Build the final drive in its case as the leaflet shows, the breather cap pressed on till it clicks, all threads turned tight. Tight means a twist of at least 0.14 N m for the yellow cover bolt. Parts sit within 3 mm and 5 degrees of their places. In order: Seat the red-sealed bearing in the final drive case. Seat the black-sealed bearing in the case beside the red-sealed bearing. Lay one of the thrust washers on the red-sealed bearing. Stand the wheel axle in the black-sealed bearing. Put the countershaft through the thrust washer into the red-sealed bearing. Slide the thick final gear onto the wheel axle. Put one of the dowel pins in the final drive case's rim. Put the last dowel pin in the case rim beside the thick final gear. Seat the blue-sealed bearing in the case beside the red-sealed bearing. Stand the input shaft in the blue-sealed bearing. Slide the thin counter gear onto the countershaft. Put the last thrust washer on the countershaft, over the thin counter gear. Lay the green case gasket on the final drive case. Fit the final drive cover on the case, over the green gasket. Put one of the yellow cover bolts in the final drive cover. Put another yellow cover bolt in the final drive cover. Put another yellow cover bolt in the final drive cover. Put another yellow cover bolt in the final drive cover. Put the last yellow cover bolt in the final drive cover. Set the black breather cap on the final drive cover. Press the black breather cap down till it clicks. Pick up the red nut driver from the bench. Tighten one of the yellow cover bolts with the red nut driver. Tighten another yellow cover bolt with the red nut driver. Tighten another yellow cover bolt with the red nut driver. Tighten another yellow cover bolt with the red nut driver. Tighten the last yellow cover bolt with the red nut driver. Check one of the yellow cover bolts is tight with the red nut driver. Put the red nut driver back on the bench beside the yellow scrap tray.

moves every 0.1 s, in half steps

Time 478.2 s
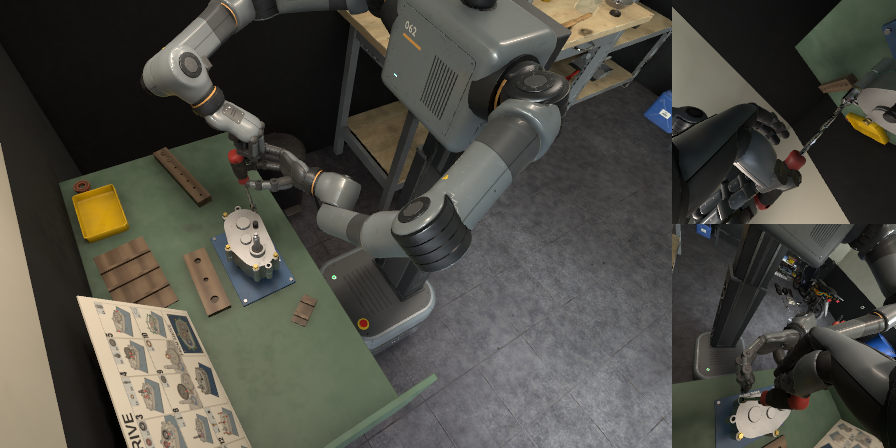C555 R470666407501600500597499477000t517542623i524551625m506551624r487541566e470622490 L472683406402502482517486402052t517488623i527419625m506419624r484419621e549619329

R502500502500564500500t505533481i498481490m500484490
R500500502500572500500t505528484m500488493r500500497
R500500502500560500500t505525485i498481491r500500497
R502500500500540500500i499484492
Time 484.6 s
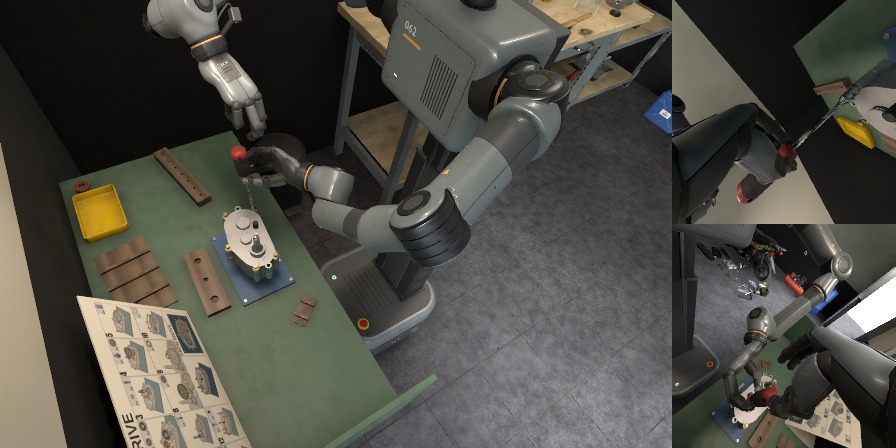C555 R470643407501600500571500430052t515512622i526580627m506580626r487541567e471612503 L468683406403511479520486403011t517471624i524442626m506444625r487444621e548617330

R500470500t501501501i500500498 L514500507493500512500
R500484500 L510502507495500510500
R500494500t501502501 L508502505497500508500
L504500502
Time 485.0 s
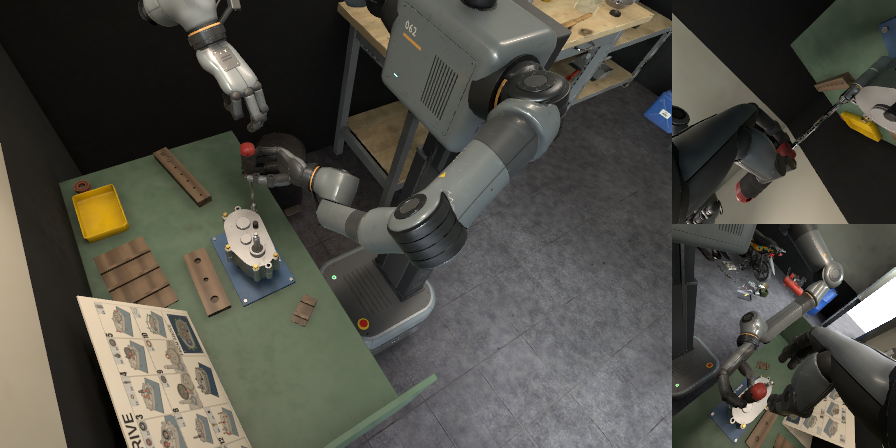C555 R470639407501600500571500430051t516513623i527580625m506580625r487540567e471610502 L470683407402502478521483404008t517469623i524443625m506446625r487444621e547620331

R500500500 Lt505461481i498526488m500513494
hold
Ri500499500m500499500 Lt505469485i498525488
Lt505470485i498526487r500504499
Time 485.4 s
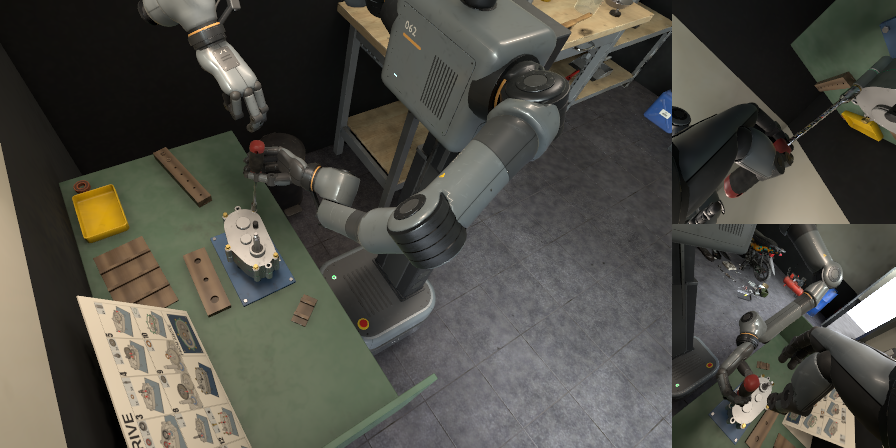C555 R470639407501600500571500430049t517514623i527580625m506580625r487540567e471610502 L471683407402502478521484404000t517461622i524445625m506452622r487447620e547620331

Rt500501500
Lt505469484
R500500498 L500498498
L500498498
Li498525488
hold
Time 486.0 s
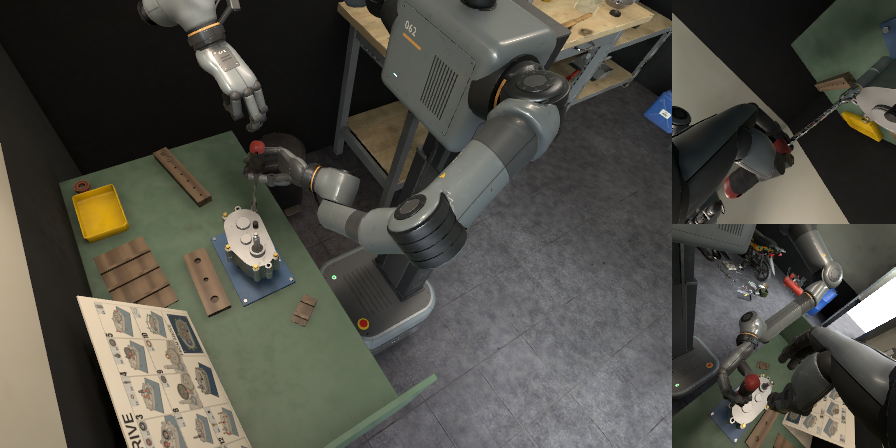C555 R470639407501600500571500430048t517515623i526579625m506579625r487540567e471610502 L471683407402502478521484404000t517463622i524445625m506452622r487448620e547620330

hold
hold
R504498496498500500500
R509492491492498497500
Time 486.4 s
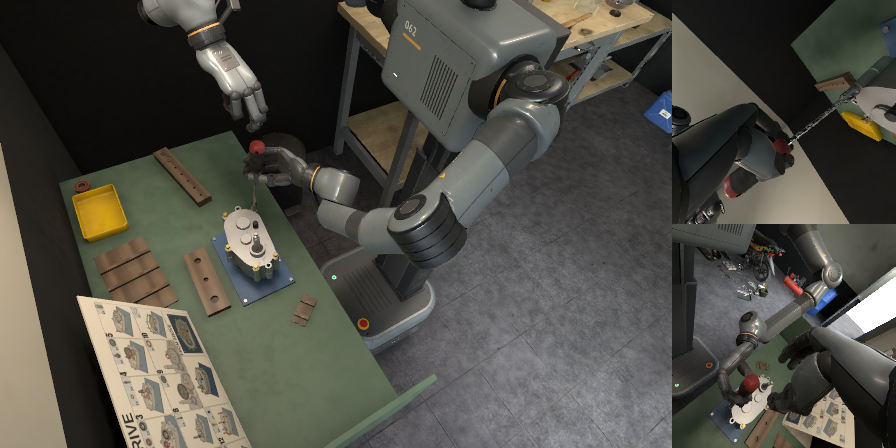C555 R470639406501600500571499430048t517515623i526579625m506579625r487540567e471610502 L471683407402502478521484404000t517463622i524444625m506452622r487447620e547620330

R515486485486494493500e502500504
R522482478481492491500e502500504
R526476472473492490500e502502504 Li498527487m500506497
R531468466467494487500e503504508
